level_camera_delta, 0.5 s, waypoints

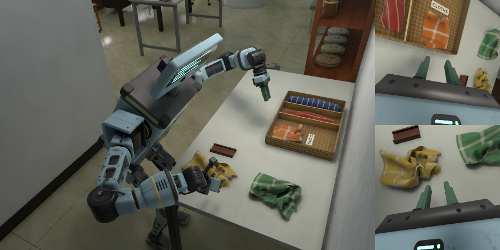R 47 943 846, 38 76 53, 86 -7 -51, 32. L 347 843 1320, 25 88 -40, -45 -25 -86, 37. Base. Camera 1825, -4 60 80, 100 7 0

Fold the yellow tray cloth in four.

R515505520495499505500 L500501500499500500500 B500501500
